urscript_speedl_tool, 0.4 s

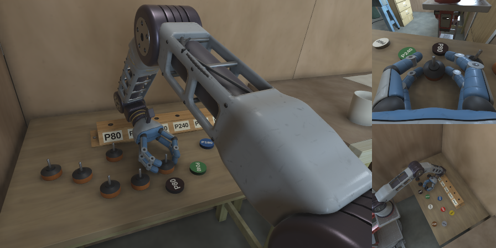R -33 437 534, 56 41 -73, -79 0 -61, 44, tips 18 -30 146, 18 30 147, -18 32 147, -18 -32 147. Camera 465, 3 50 86, 100 -6 0

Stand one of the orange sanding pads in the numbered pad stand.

speedl(in_tool([0.015, 0.000, -0.007, 0.00, -0.01, 0.02]), a=5)
rq_move(210)
set_thumb([0.000, 0.017, -0.005])
set_index([0.000, -0.032, -0.010])
set_middle([0.000, -0.036, -0.010])
set_ring([0.000, 0.036, -0.010])
